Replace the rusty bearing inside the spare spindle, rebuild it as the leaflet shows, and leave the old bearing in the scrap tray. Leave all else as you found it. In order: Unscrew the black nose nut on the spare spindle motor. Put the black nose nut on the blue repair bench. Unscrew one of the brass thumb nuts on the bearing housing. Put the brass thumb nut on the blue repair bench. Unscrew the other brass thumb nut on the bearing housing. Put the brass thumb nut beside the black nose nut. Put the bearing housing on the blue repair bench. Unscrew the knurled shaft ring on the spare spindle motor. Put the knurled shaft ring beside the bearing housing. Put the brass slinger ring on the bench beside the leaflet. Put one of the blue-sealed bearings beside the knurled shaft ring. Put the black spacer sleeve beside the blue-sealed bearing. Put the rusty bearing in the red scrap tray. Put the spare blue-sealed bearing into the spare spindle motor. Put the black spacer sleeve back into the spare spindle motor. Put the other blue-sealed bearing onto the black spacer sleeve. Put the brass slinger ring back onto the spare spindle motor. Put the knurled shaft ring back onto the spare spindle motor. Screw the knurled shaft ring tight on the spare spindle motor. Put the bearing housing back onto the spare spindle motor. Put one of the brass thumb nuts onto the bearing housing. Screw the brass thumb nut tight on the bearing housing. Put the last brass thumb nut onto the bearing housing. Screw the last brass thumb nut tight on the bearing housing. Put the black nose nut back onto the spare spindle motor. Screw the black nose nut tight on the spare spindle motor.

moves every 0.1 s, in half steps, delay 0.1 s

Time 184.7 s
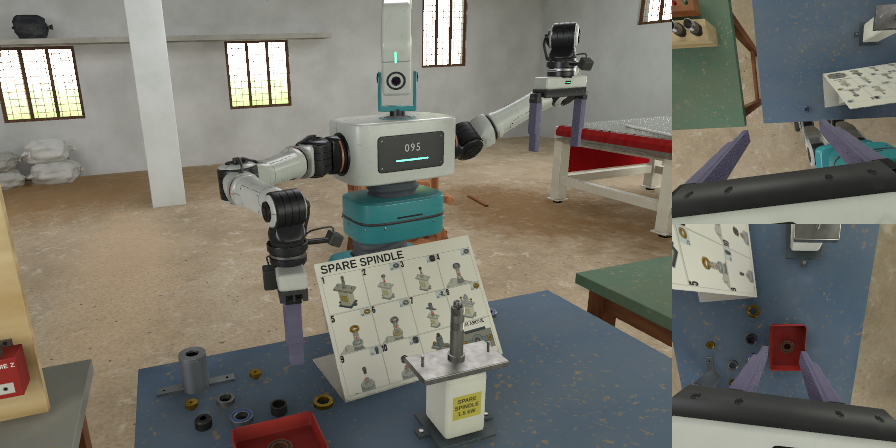C517 R484624464500600500523500403058e449559531 L638557596500600500410500455128e661523659

R503498501 B438496557
B437497559
B438497558
L500500500 B442497555
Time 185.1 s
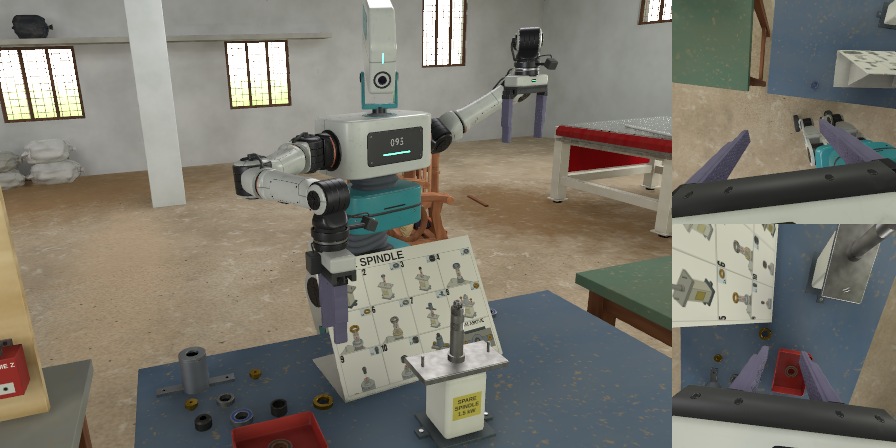C517 R502624482500600500540500408058e456559541 L629556639500600500420500440128e641523705

R499502498 B448497549
B456498541
B467499531
R499502498 B479499520
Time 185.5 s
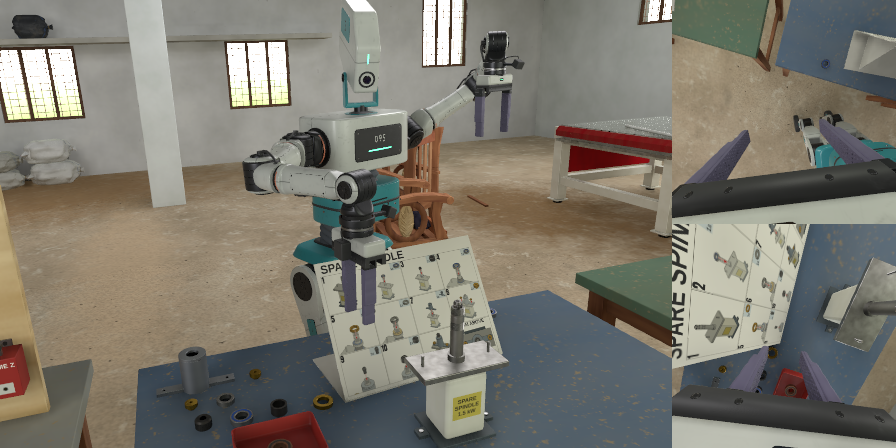C517 R512623497500600500552500414058e459559550 L618556669500600500428500430128e621523736

L502502495 B491500509
R499504496 L502502493
hold
hold
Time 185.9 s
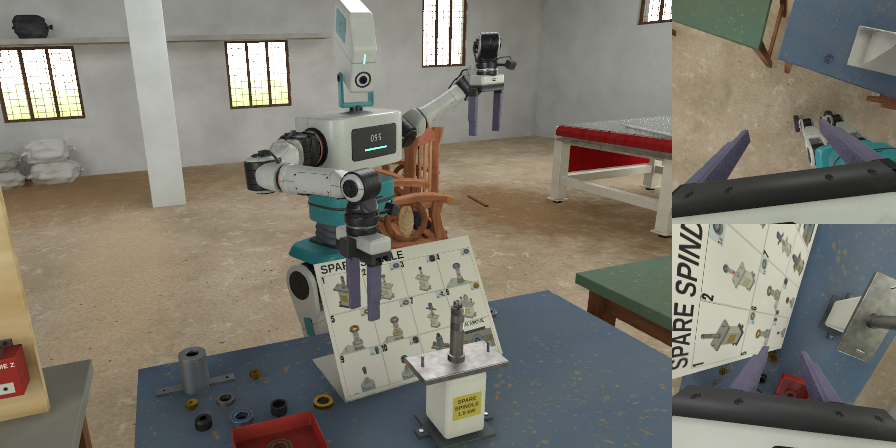C517 R513624498500600500553500415058e459559550 L617557671500600500429500429128e619523739

hold
hold
R500500500
hold
hold
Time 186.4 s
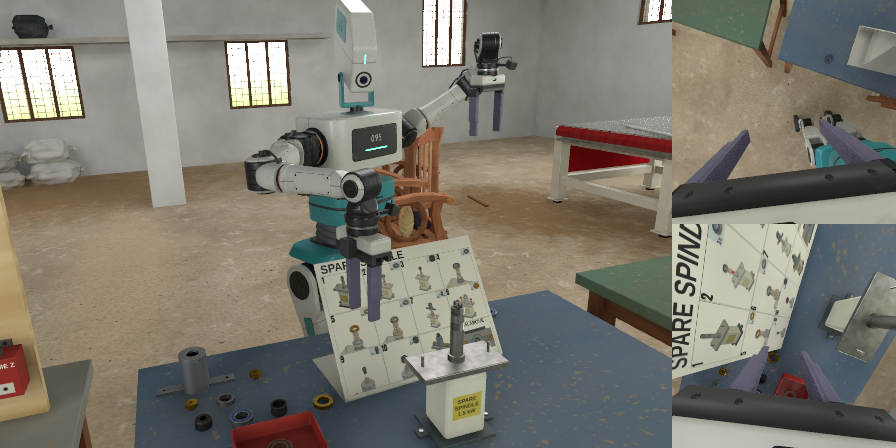C517 R513624498500600500553500415058e459559551 L617557671500600500429500429128e619523739

R512490504500500500511
R527478510
R547466520
R565460530
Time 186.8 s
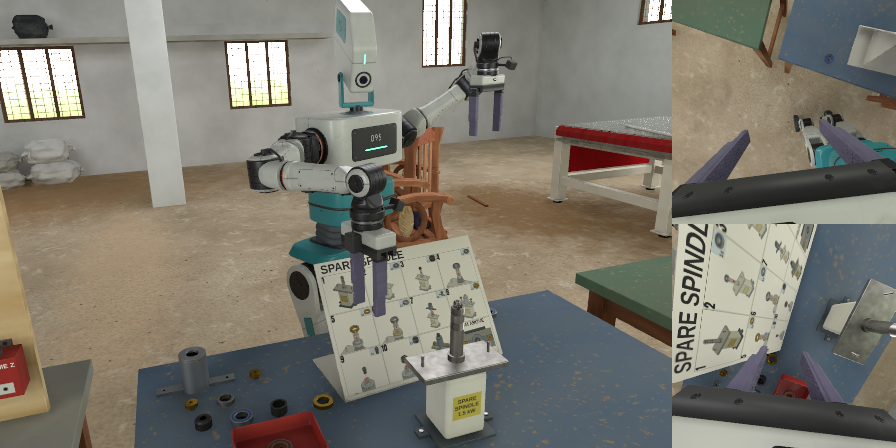C517 R518620500500600500553500415069e462557550 L617557671500600500429500429128e619523739

R582454542
R593450548
R596452558
R594456563
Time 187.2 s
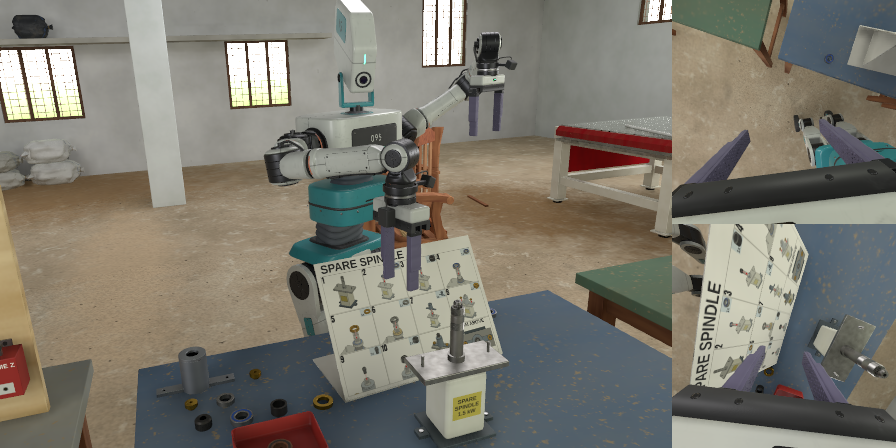C517 R538609511500600500553500415069e474553550 L617557671500600500429500429128e619523739

R591460568
R591462572
R590466577
R589468579
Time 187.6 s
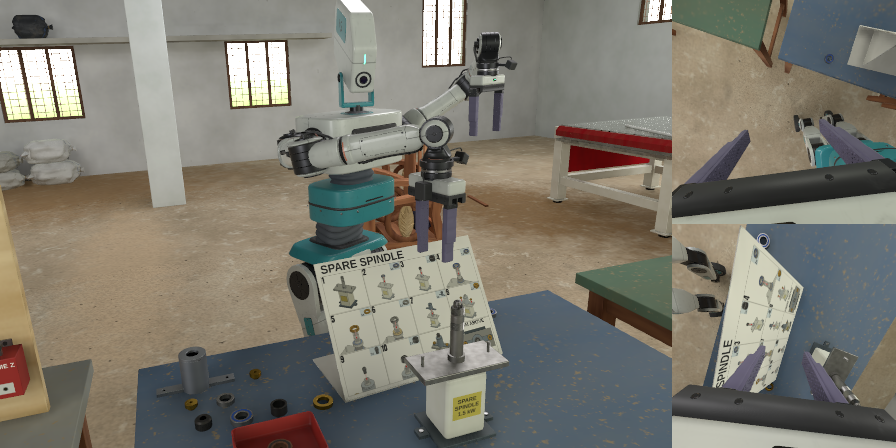C517 R558601527500600500553500415069e489549553 L617557671500600500429500429128e619523739

R584474583
R582480586
R580486591
R577492594
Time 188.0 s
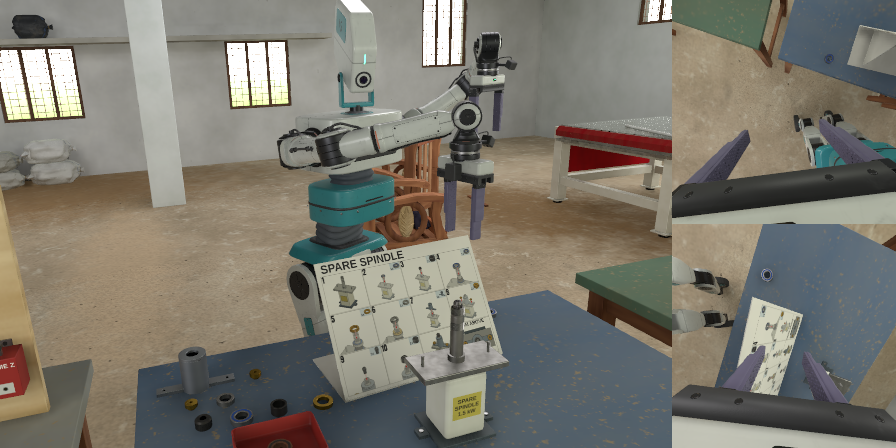C517 R576596546500600500553500415069e504546559 L617557671500600500429500429128e619523739

R574502597
R570512599
R565526598
R560540596
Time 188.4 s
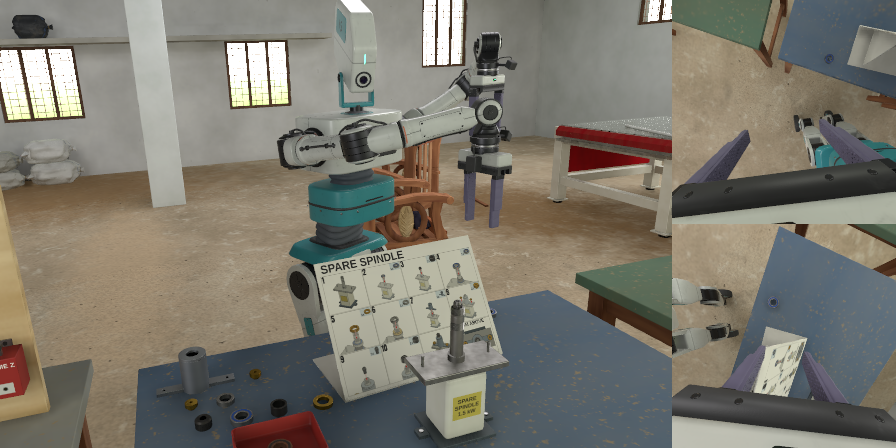C517 R591599567500600500553500415069e518547568 L617557671500600500429500429128e619523739

R550558589
R543576581
R533594565
R523608547
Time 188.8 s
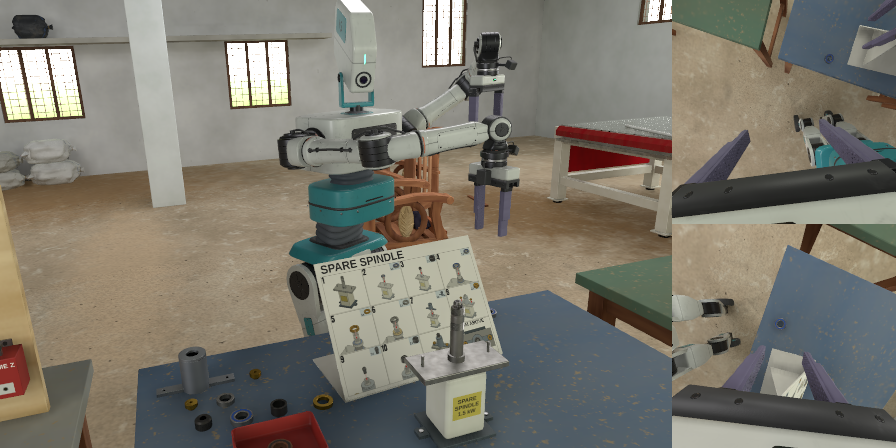C517 R601615585500600500553500415069e527554575 L617557672500600500429500429128e619523739

R512616528
R505618513
R501620504
R501618502
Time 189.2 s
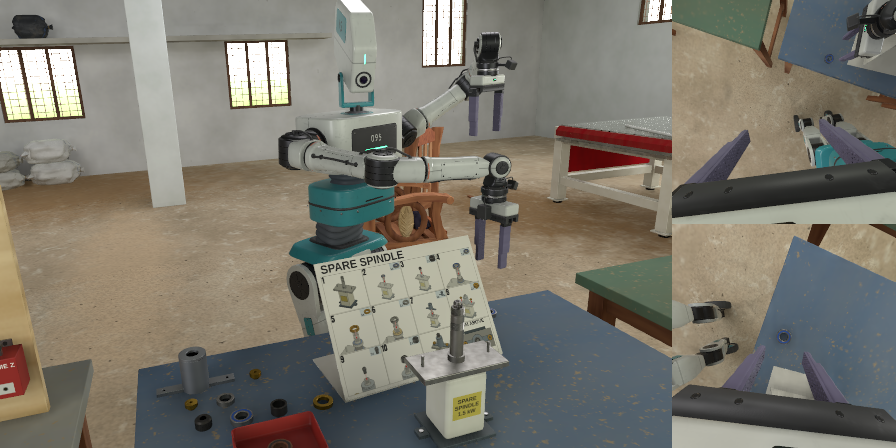C517 R602641589500600500553500415069e529568578 L617557671500600500429500429128e619523739

R500604500
R502586499
R502562499
R500540500
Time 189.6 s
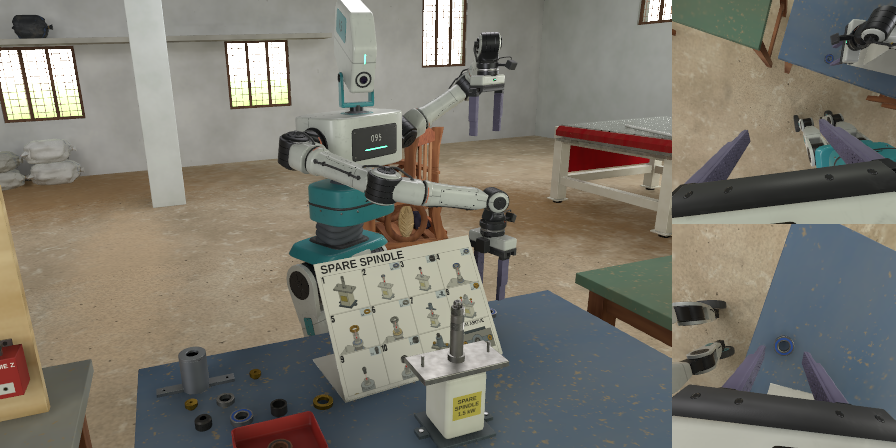C517 R603660589500600500553500415069e530577582 L617557671500600500429500429128e619523739

R500520500
hold
hold
hold
hold
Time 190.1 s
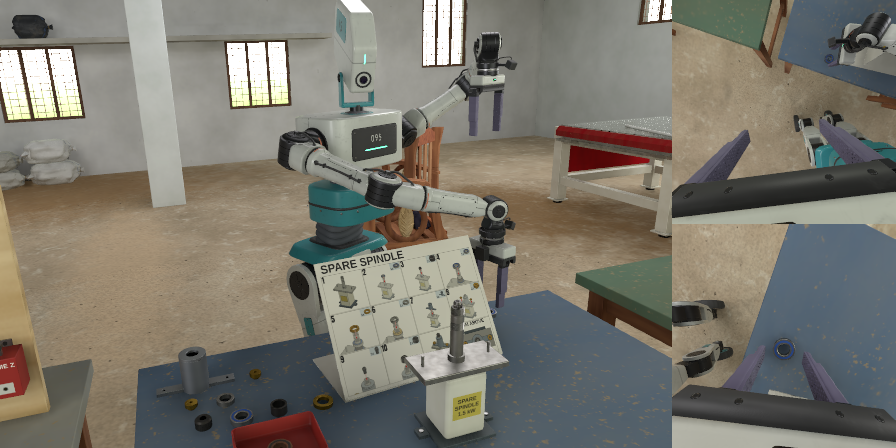C517 R603663589500600500553500415069e530579582 L617557671500600500429500429128e619523739

R499510498
R499524498
R498534501
R498536501
R500530500
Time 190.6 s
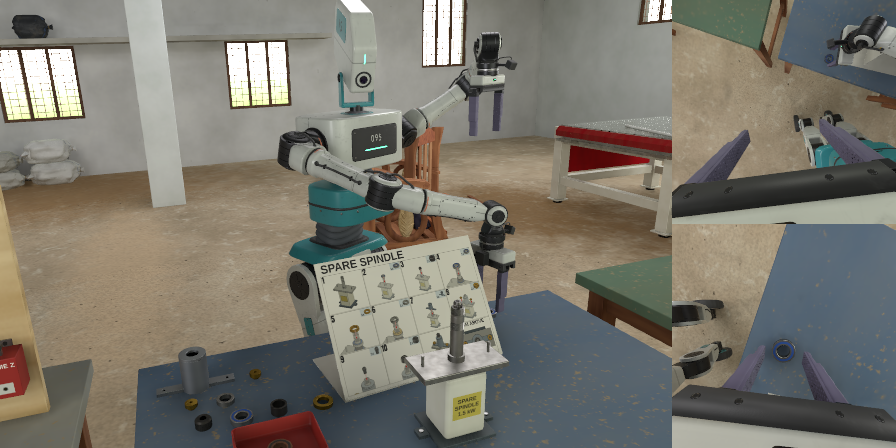C517 R602668589500600500553500415069e530582584 L617557671500600500429500429128e619523739

R501522502
R501512502
R502504499500500500460
R501500497500500500460
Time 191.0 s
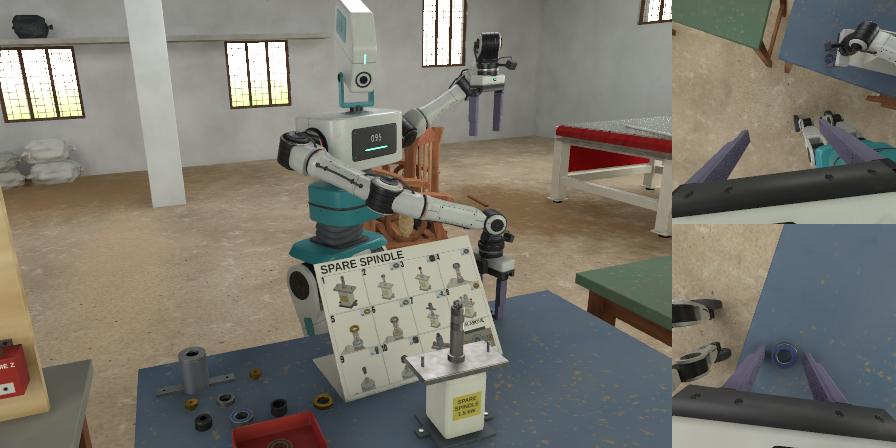C517 R602672589500600500553500415069e531583586 L617557671500600500429500429128e619523739

R500500500500500500460
hold
R500500500500500500460
R500500500500500500460
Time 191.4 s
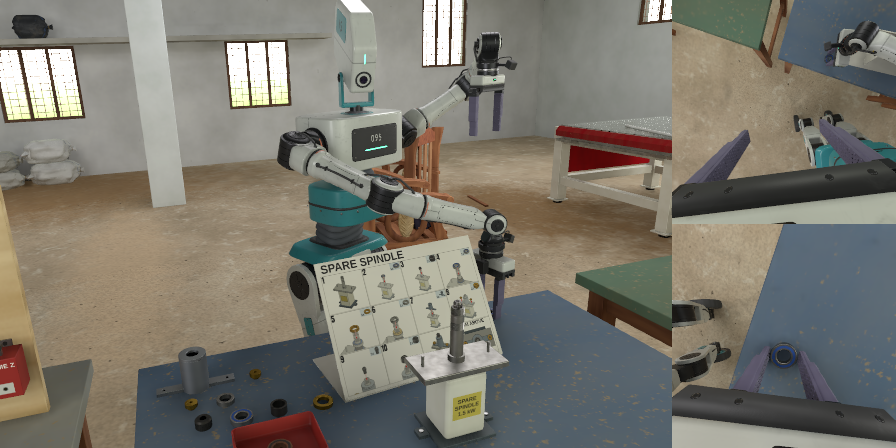C517 R602672589500600500553500415046e531583586 L617557671500600500429500429128e619523739

R500496500500500500490
R500484500500500500490
R500468500500500500490
R500446500
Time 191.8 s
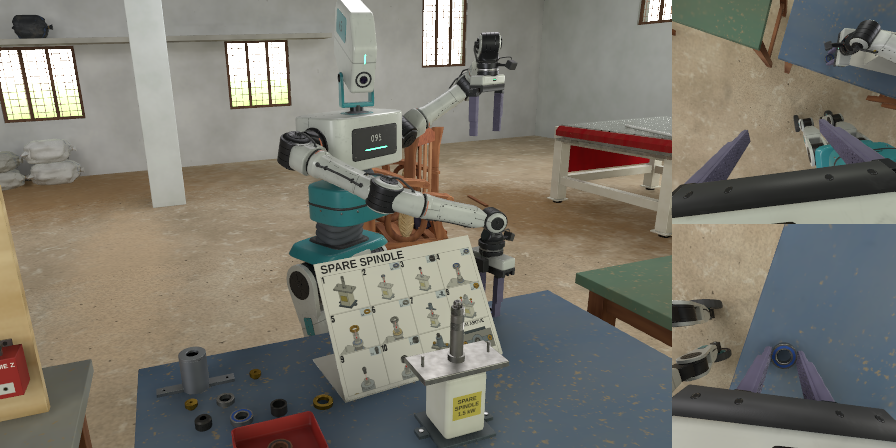C517 R603669589500600500553500415046e530582584 L617557671500600500429500429128e619523739

R500426500500500500500
R500406500
R498394501
R500388500
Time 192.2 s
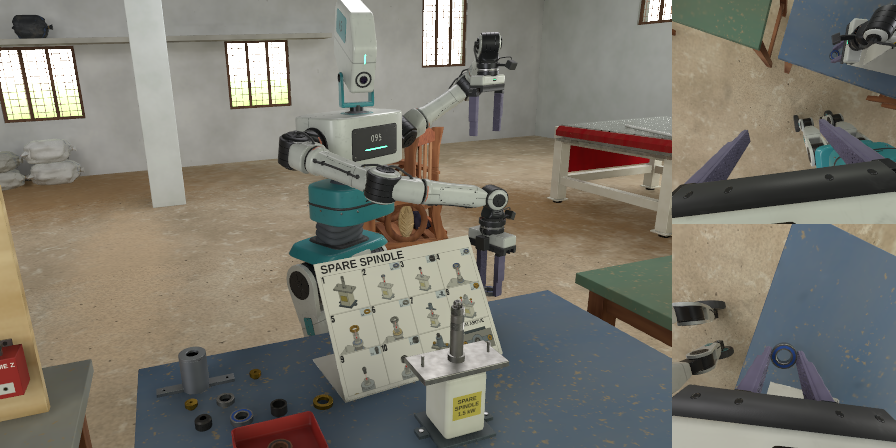C517 R602649589501600500553499415046e528572578 L617557671500600500429500429128e619523739

R500386500
R498386501
R498388501
R500388500
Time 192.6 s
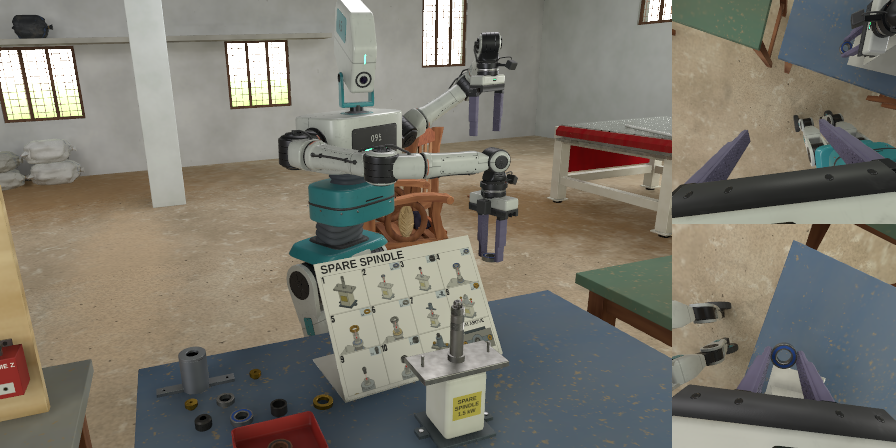C517 R602624589500600500553500415046e528559576 L617557671500600500429500429128e619523739

R500392500
R501406502
R501424502
R500444500
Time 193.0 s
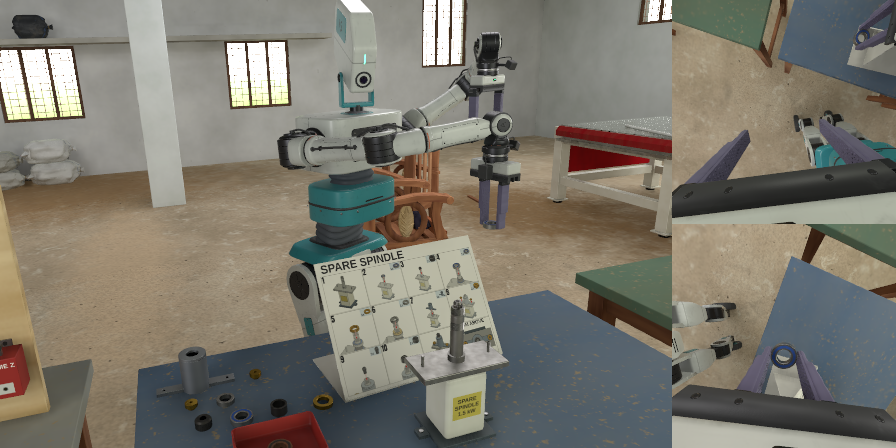C517 R602604589500600500553500415046e529548578 L617557672500600500429500429128e619523739

R500464500
R500482500
hold
hold
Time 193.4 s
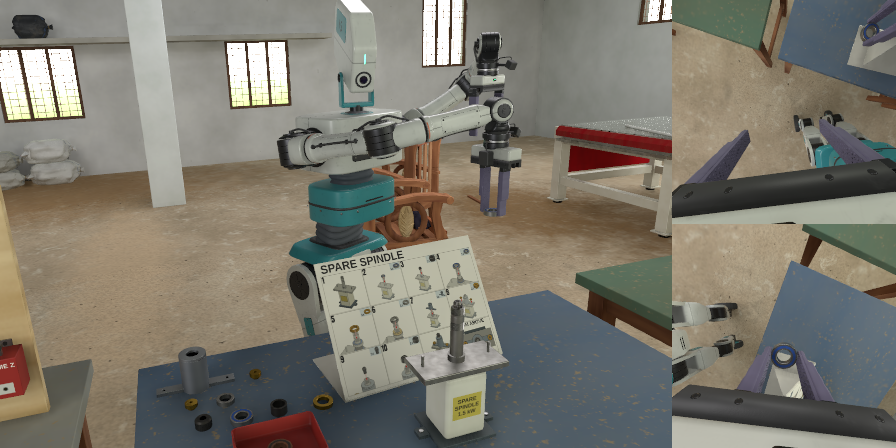C517 R602599589500600500553500415046e529546579 L617557671500600500429500429128e619523739

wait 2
B501500499
B507500494
B517500484
B530499473
R502504493 B542499462
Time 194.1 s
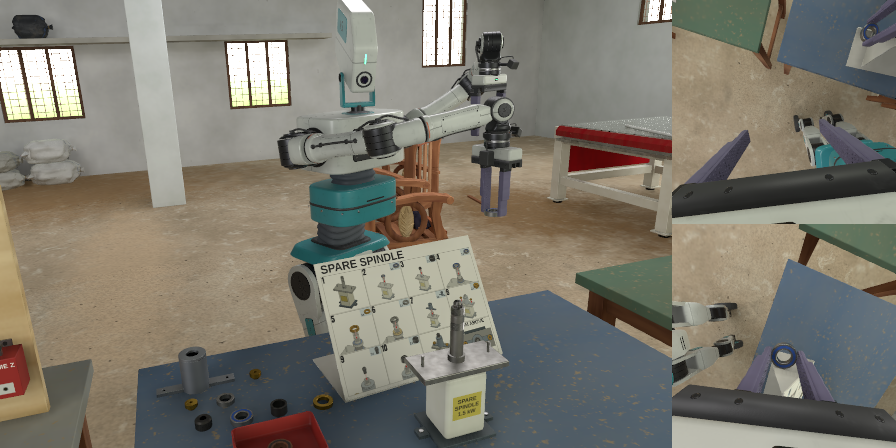C517 R602598583500600499550499414046e529546573 L620556665500600500427500432128e626523728

L502502493 B551498454
R499502496 B557497448
B561497444
B563497442
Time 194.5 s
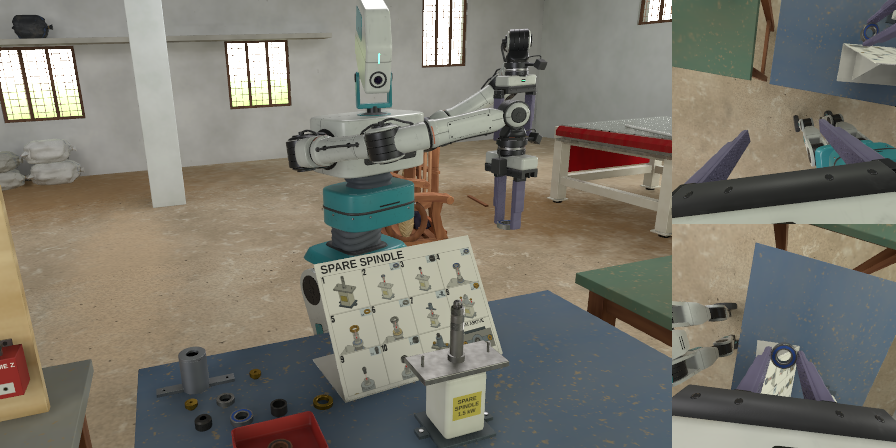C517 R602599552500600500537500407046e528546551 L632557630500600500418500443128e648523690

B562496442
B558496446
R498498501 B552497452
B544499459
